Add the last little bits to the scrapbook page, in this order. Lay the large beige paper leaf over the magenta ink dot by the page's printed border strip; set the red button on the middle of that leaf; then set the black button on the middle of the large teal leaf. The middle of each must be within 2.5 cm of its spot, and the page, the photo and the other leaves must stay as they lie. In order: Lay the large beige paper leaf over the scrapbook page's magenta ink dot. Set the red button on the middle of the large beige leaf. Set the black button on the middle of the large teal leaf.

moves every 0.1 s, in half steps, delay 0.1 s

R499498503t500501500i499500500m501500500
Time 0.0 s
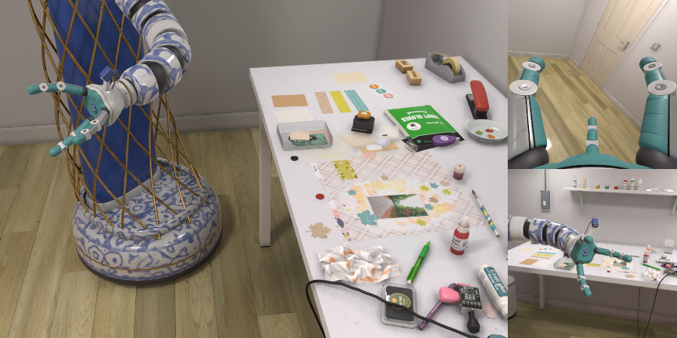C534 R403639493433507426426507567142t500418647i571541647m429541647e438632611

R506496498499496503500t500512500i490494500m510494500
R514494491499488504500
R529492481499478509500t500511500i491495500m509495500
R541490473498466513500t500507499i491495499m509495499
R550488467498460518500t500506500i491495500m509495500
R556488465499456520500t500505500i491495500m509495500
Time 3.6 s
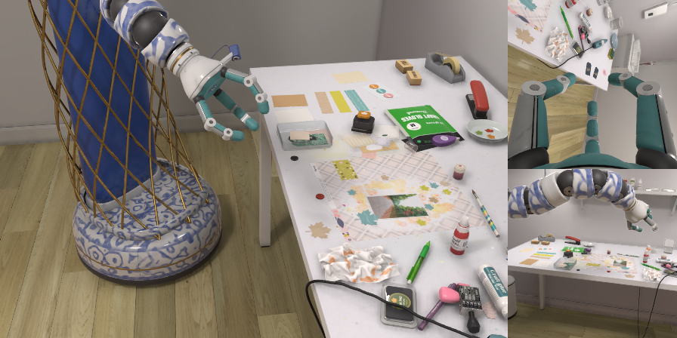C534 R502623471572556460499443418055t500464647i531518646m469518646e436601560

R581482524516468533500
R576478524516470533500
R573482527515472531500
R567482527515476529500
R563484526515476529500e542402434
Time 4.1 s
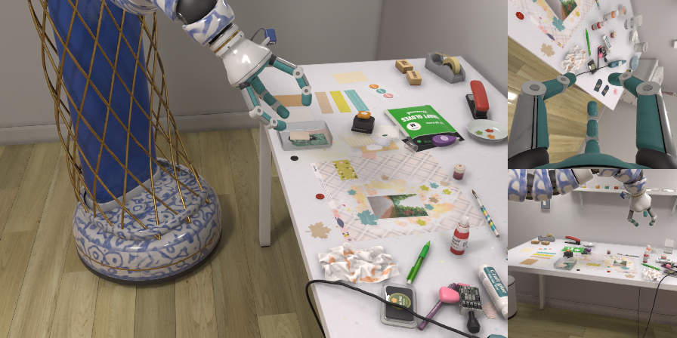C534 R517621476565574480527454415055t500464647i531518646m469518646e443587548

R561484527514478527500e541408436
R557484528513480525500e542412438
R555486529513482523500e546418443
R550486527512484521500
R547486526510484522500e549408453
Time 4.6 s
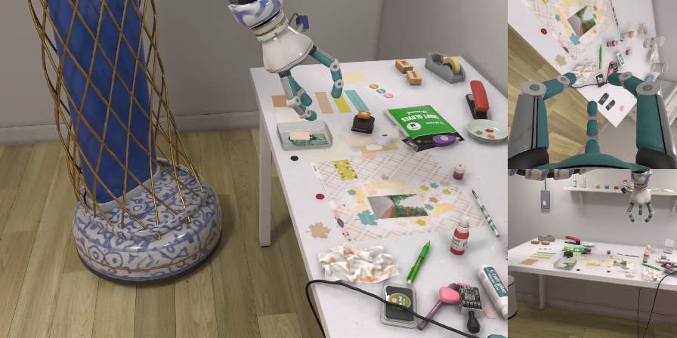C534 R530619482550587498548471418055t500464647i531518646m469518646e455566534

R535488521508488516500e540424462
hold
hold
hold
R501496502500500500500
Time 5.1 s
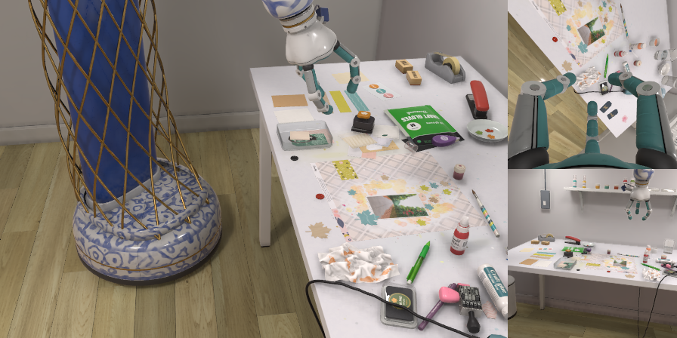C534 R535618485542591505556479420055t500464647i531518646m469518646e459557530

R501496502
hold
R499502503
R499510504e501510497
R499522504e501522497
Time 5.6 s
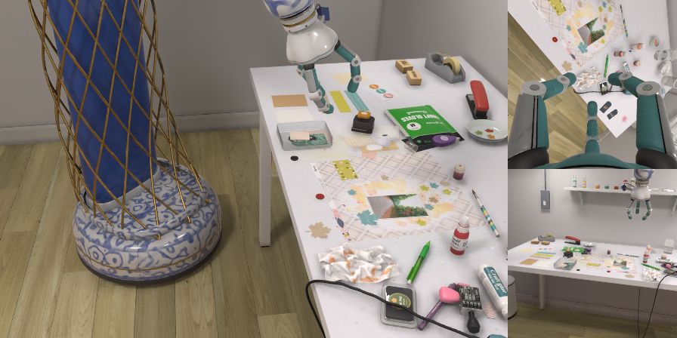C534 R536618485542591505556479420055t500464647i531518646m469518646e460557529

R499532504e501534496
R499542503e499544496
R499552503e498548494
R499560503e501554496
R501556502e501550496
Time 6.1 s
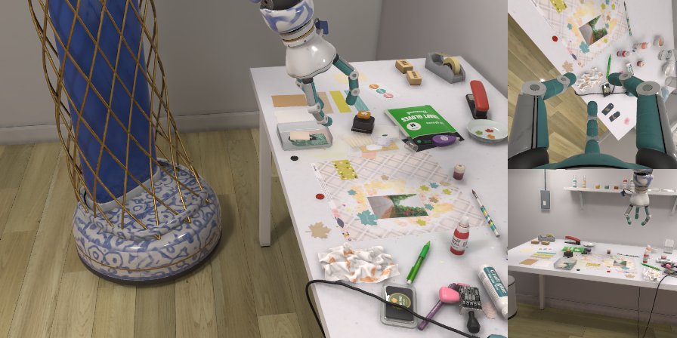C534 R535625485542591505556479420055t500464647i531518646m469518646e460564529

R501554504e501552497
R501550502e501550496
R499552503e499552496
R499556503e501554496
R499550504e501550497
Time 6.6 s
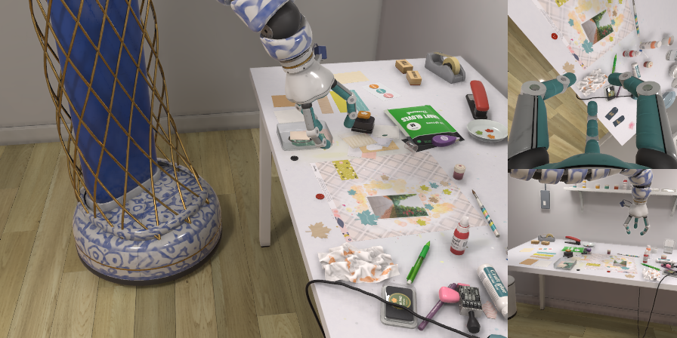C534 R536637485542591505556479420055t500464647i531518646m469518646e460575529

R499544504e501544497
R499538504e501538496
R501536502e501536496
R501540502e501540496
R501544502e501542496
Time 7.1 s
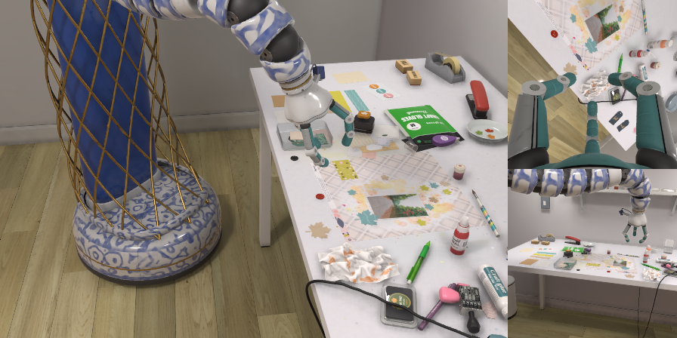C534 R535648485542591505556479420055t500464647i531518646m469518646e460587529

R499544503e499544496
R499548503e501546496
R499540503e501542496
R499542504e501540496
R501538504e501538496
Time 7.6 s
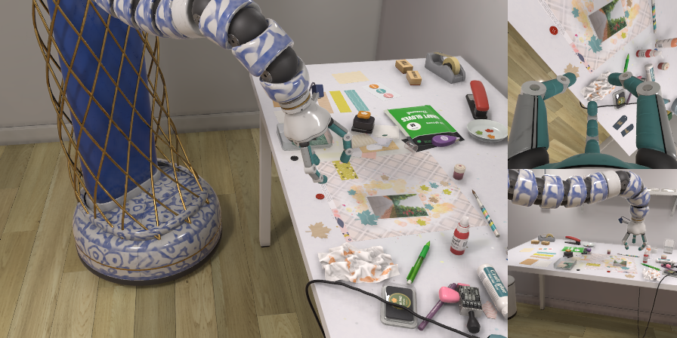C534 R535658485542591505556479420055t500464647i531518646m469518646e460597529

R499542503e501542496
R499540503e498540494
R499546503e501546496
R501542502e501542496
R501544502e501544496
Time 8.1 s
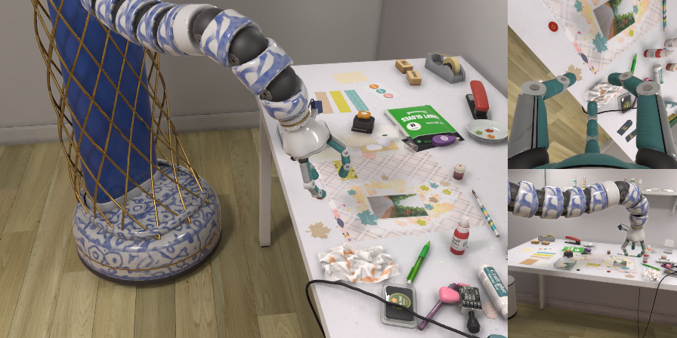C534 R535667485542591505556479420055t500464647i531518646m469518646e460606529

R501546502e501546496
R499550503e499550496
R499554503e499552496
R499552503e499554498
R499550503e501552497
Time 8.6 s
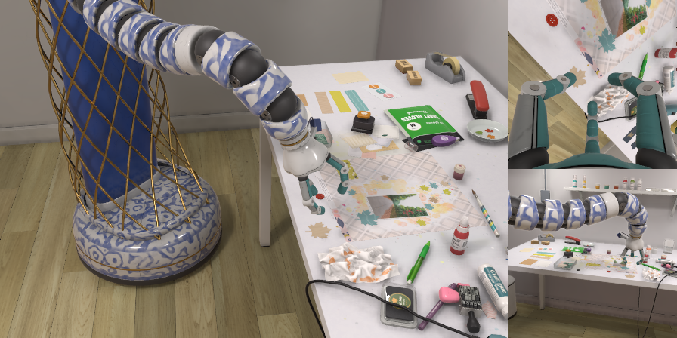C534 R535676485542591505556479420055t500464647i531518646m469518646e460614529

R499544504e501546497
R501536504e501538496
R501524504e501530496
R501514502
hold
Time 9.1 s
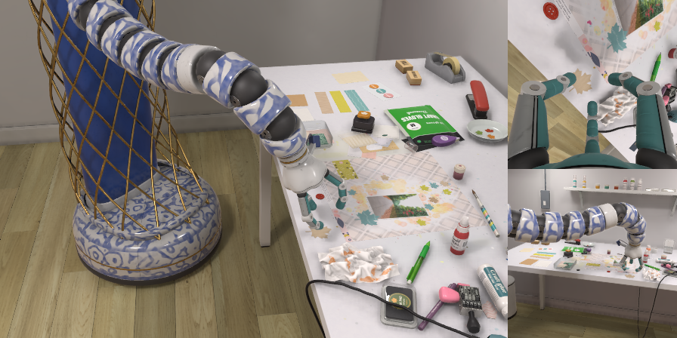C534 R536686485542591505556479420055t500464647i531518646m469518646e460624529

R499500503
hold
hold
R501506502
R501516502
R501528504
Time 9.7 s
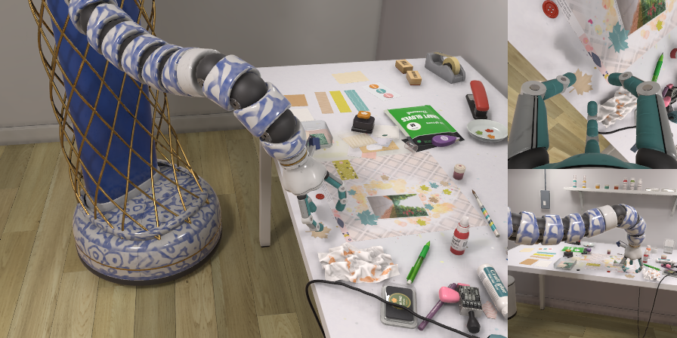C534 R536687485542591505556479420055t500464647i531518646m469518646e460625529

R501536504
R502536506
R501530504
R499520504
R499510504
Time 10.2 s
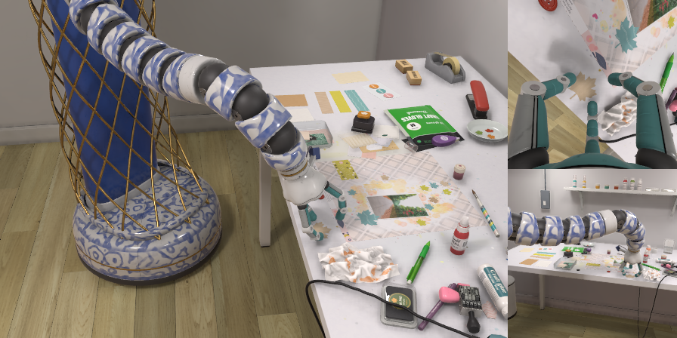C534 R536693485542591505556479420055t500464647i531518646m469518646e460628529

R499510503
Rm499500500
R501510502498500501500
hold
Rm498499501
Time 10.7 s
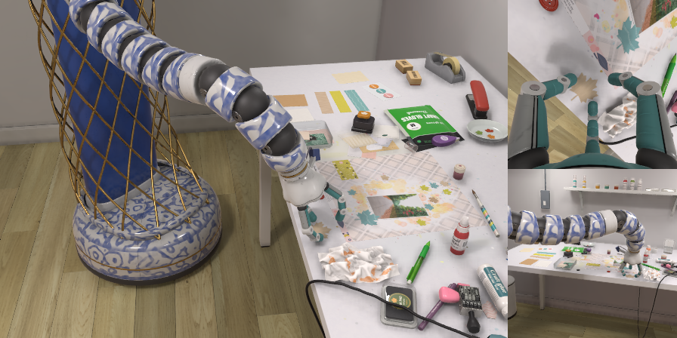C534 R536693486542591506556480420054t500465646i531518646m470518646e460627529

Rt500498501
R499508503t500497501
R499506503
Rt500510500i490494500m509494500
Rt500511500
